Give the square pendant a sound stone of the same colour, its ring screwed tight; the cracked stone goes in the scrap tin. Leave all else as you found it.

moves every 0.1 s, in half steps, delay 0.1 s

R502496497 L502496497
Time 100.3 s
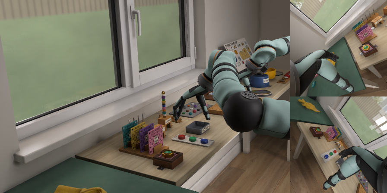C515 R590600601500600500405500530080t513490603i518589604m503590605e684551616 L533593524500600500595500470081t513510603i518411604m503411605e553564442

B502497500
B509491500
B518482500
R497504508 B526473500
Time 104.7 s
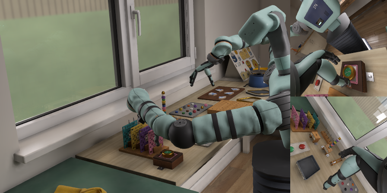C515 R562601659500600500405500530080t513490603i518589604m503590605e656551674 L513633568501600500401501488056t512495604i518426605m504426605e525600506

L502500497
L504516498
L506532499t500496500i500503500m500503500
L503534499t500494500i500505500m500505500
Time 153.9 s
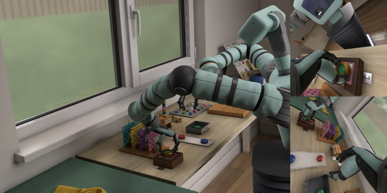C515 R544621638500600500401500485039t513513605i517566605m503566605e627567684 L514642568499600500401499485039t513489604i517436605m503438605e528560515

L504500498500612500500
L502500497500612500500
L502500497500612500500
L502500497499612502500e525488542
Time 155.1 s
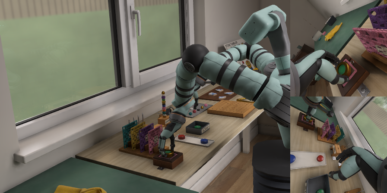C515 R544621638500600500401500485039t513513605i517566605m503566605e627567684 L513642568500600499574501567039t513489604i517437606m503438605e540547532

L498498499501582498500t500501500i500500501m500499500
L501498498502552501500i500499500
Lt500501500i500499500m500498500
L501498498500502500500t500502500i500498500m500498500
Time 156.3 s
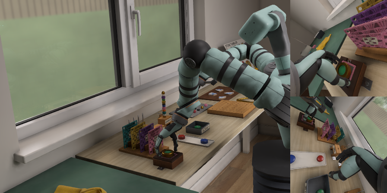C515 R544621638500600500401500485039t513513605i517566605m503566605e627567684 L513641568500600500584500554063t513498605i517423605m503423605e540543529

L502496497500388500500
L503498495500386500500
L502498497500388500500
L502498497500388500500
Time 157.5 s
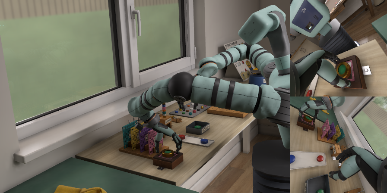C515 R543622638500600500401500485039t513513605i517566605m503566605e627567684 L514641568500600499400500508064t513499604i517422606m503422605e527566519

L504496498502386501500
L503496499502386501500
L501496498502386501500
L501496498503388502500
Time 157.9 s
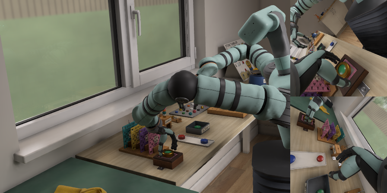C515 R543621638500600500401500485039t513513605i517566605m503566605e627567684 L514641568501600499430500428064t513499604i517422606m503422605e526561498

L504496501501388503500
L504496501502390501500
L504496501502404501500
L503494499501418503500
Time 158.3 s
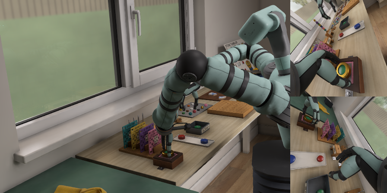C515 R544621638500600500401500485039t513513605i517566605m503566605e627567684 L514641569501600500518500402064t513499604i517422606m503422605e532546497

L500494500501420503500e535458576
L499496497499408502500e531474570
L500500493499394502500t500497500i500502500m500504501e527486573
L502500494499388502500t500495500i500504500m500505501e514506561
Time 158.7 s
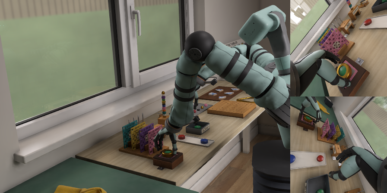C515 R543622638500600500401500485039t513513605i517566605m503566605e627567684 L513641569501600501576500435064t513499604i517422606m503422605e540535513

L505500496497390501500t500495500m500505500e497524547
L507502497497406501500t500495500i500504500m500505500e484536530
L507502497498428499500t500495500i500504500m500505500e479538517
L505500496498460499500t500495500i500504500m500505500
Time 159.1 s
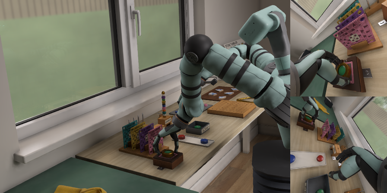C515 R544622638500600500401500485039t513513605i517566605m503566605e627567684 L513642568500600500600500506053t513493604i517427606m503429605e541539522

Lt500496500i500504500m500505500e493512503
Lt500496500i500504500m500505500
L501498498t500496500i500504500m500505500
Lt500501500i500505500m500501500
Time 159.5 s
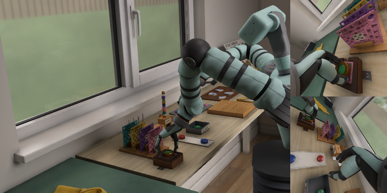C515 R544621638500600500401500485039t513513605i517566605m503566605e627567684 L514642568500600500599500517043t513489605i517432606m503435606e539542523

Li500505500
L501498498t500499500i500501500m500501500
Lt500492499i500503499m500504499
L501498498t501485498i500507498m500506498
Lt501482497i500510498m501506498
hold
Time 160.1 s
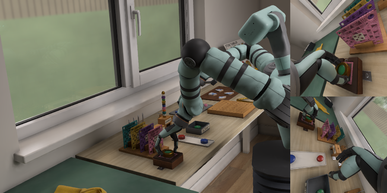C515 R544622638500600500401500485039t513513605i517566605m503566605e627567684 L513642568500600500599500516040t513488604i518436605m503436605e539542523

Lt501482498i500510499m501507499
L501498498500518500500e481514472
L501498498500548500500t501483497e464526436
L499498497502578501500
L499500497503598499500
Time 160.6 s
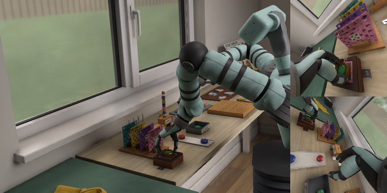C515 R544621638500600500401500485039t513513605i517566605m503566605e627567684 L514642568500600499600500506039t513488605i518436605m504436606e535544517

L501500498501608498500e480524403
L501498498500612500500
L502500497500614500500e504494466
L503500499503612499500
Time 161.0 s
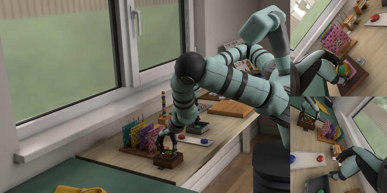C515 R544621638500600500401500485039t513513605i517566605m503566605e627567684 L513642569500600499570499429039t513488604i518436605m504437606e531548497

L502498501503612499500e521462571
L500498500502612501500
L501498498498612499500e489526541
L504498498498614499500e468562507
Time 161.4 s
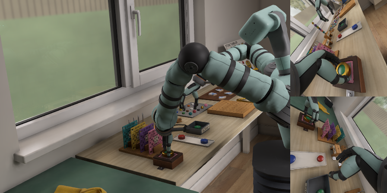C515 R544621637500600500401500485039t513513605i517566605m503566605e627567684 L514642569500600501503501400039t514489604i518437605m504438605e534542506

Re496500499 L502498497498614499500e462582503
L501498496499612502500e467586519
R503496499 L499498494499610502500
L499498497499610502500
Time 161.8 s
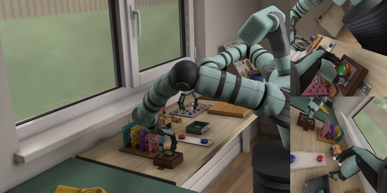C515 R543622638500600500401500485039t513513605i517566605m503566605e627567684 L514642569500600501419500441039t514489604i518437605m504437606e528557508

L501500498498612499500
L501500498498612499500
L501498498499612502500
L501498498499612502500e527506563
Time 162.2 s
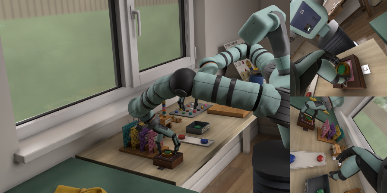C515 R544621638500600500401500485039t513513605i517566605m503566605e627567684 L514642568501600500402500522039t514487604i518435606m504436606e529564524

L501498498499612502500e522500549
L501498498499612502500
L501498498500612500500
L501498498500610500500
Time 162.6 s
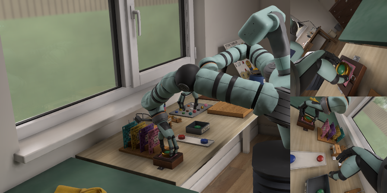C515 R544621638500600500401500485039t513513605i517566605m503566605e627567684 L514642568500600500452500588039t513487604i518436606m504436606e534562534

L501498498499610502500
L501498498499612502500
L499498497500612500500
L498498499501610498500
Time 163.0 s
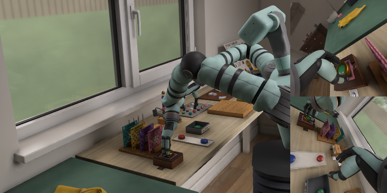C515 R544621638500600500401500485039t513513605i517566605m503566605e627567684 L514642568500600499535501594039t513487604i518436606m504436606e539552535

L500498500500608500500
L501498498502608501500
L500498500503610499500
L500498500501610498500m500507498
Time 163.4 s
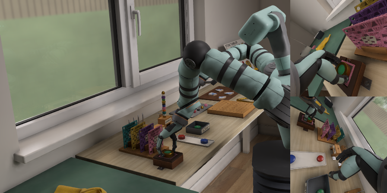C515 R544621638500600500401500485039t513513605i517566605m503566605e627567684 L513642568500600500593501536039t513488604i518436606m504436606e540543527

L501498498500600500500t500492499i499504499m500503499e476500425
L501498498500584500500t499500500i500499500m500499500e468520417
L499498497500554500500t500501500i500499500
L499498497503522499500t500501500i500499500m500498500e486516468
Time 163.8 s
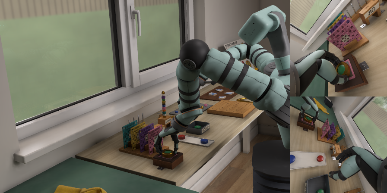C515 R543621638500600500401500485039t513513605i517566605m503566605e627567684 L514642569500600499592500461041t513489604i518435605m503435606e535542511

Lt500502500i500498500m500498500
Lt500503500i500497500m500496500
L499498497t500504500i500495500m500494500
Lt500502500m500496500
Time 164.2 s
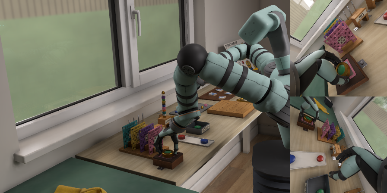C515 R544621638500600500401500485039t513513605i517566605m503566605e627567684 L514642569500600500588500452045t513491604i518433605m503433606e534543507

L499498497500494500500
L501496498500470500500t500505500i500493500m500494500
L501492498500442500500t500506500m500493500
L501492498500416500500
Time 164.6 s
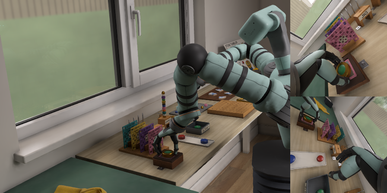C515 R543621638500600500401500485039t513513605i517566605m503566605e627567684 L513642568500600500592500461054t513494604i518427606m503428606e534543509

L501494498500398500500
L502496497499392502500
L502498497499392502500
L504498498500390500500
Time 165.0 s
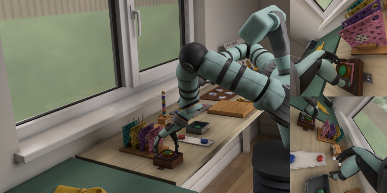C515 R544621638500600500401500485039t513513605i517566605m503566605e627567684 L513641568500600500595500532064t513499604i518423606m503422606e537545523

L504496498500392500500
L502498497500392500500
L502498497500392500500
L502498497500394500500
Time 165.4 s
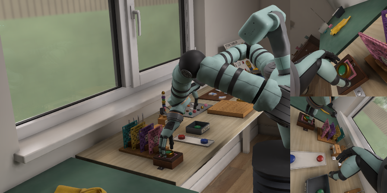C515 R544621638500600500401500485039t513513605i517566605m503566605e627567684 L513641568500600500540500592064t513499604i518423605m503422606e537553532

L502498497500394500500
L504498498500394500500
L502498497500394500500
L501498496502394501500
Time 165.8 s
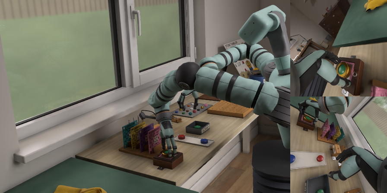C515 R543621638500600500401500485039t513513605i517566605m503566605e627566684 L514642568500600500459500591064t513499604i518423605m503422606e534563533

L502498497502392501500
L502498497500392500500
L501498496500394500500
L501498498502394501500e478510412
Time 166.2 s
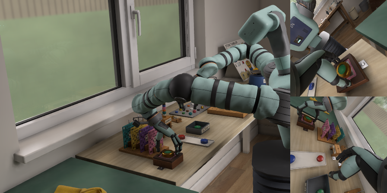C515 R543621638500600500401500485039t513513605i517566605m503566605e627566684 L514642568500600499405500532064t513499604i518423605m503422606e527569522

L501496498502392501500
L502496497502392501500e493492405
L502498497503392502500
L501498498503392502500
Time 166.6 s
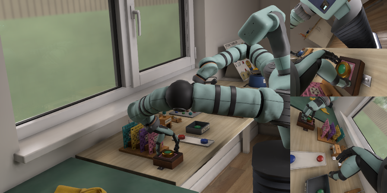C515 R543621638500600500401500485039t513513605i517566605m503566605e627566684 L514642568500600499412499452064t513499604i518423605m503422606e524569502

L503496499502392501500t500496500i500502500m500502500
L503498499502392501500t500494500i500504500m500505500e521434473
L504500501502396501500t500494500i500504500
L506498502503408499500t500494500i500504500m500505500
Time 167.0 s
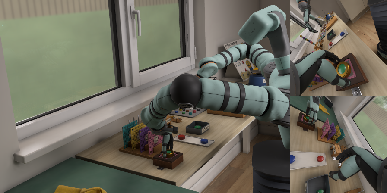C515 R543621637500600500401500485039t513513605i517566605m503566605e627567684 L513642568500600499476499403059t513496604i518425605m503424606e527559489

L504496501502428501500t500495500i500504500m500505500
L501496498501458503500t500495500i500505500m500505500
L499496497t499495500i500505500m500505500
Lt499501500i500505500m500506500
